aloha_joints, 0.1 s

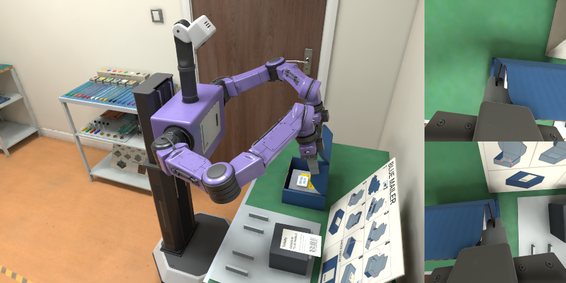R joints 99 35 99 98 -58 -115 96, 546 -102 958, 29 2 -96, 8 -100 1, 2. L joints 109 35 87 98 -55 -105 92, 546 99 958, 29 -2 -96, -7 -100 0, 2. Torso joints 623. Base. Camera 567 -984 1641, -34 76 -55, 93 36 -7
[1.899, 0.607, 1.512, 1.706, -0.961, -1.831, 1.602, 0.02, 1.721, 0.611, 1.723, 1.716, -1.007, -2.007, 1.677, 0.02, 0.623, 0.000, 0.000, 0.000]

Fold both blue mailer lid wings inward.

[1.929, 0.648, 1.466, 1.908, -1.160, -1.755, 1.869, 0.00, 1.715, 0.665, 1.691, 1.917, -1.199, -1.944, 1.927, 0.00, 0.622, 0.000, 0.000, 0.000]
